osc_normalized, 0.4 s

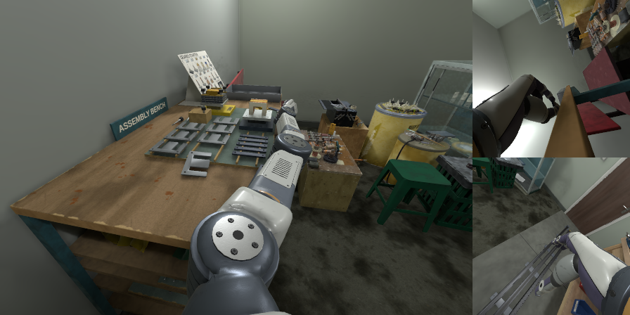R 625 1 61, 0 0 -100, 100 0 0, 96, tips 15 -12 123, 21 106 124, 4 106 125, -13 107 122, -28 104 102. L 405 1027 22, -23 94 -23, -95 -27 -17, 4, tips 17 -34 125, 16 -60 125, 7 -45 63, -10 -43 56, -22 -42 51. Base. Head 83 31. Camera 61 89 340, 10 85 -52, 99 -12 0

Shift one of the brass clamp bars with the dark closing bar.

[0.000, 0.000, 0.000, 0.000, 0.000, 0.000, -1.00, 0.000, 0.000, 0.000, 0.000, 0.000, 0.000, 0.000, 0.000, 0.000, 0.000, 0.000, 0.000, 0.000, 0.000, 0.000, -0.044, -0.005, 0.003, 0.001, 0.002, 0.040, 1.00, 0.000, 0.000, 0.000, 0.000, 0.000, 0.000, 0.000, 0.000, 0.000, 0.000, 0.000, 0.000, 0.000, 0.000, 0.000, 0.000, 0.000, 0.000, 0.000, 0.000]
